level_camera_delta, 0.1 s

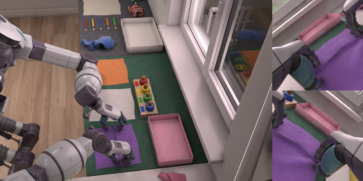R -23 1267 840, 0 100 0, 96 0 27, 16, tips 22 40 153, 30 75 154, 6 78 154. L -67 1265 1038, 5 100 0, -100 5 -6, 44, tips 21 -25 153, 30 -90 155, 6 -90 155. Base. Camera 1287, 3 69 72, 100 -4 0

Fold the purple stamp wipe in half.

R500500500500500500502t500498500i500500500m500500500 L503502500500500500489t500495500i500505500m500505500 B500500500
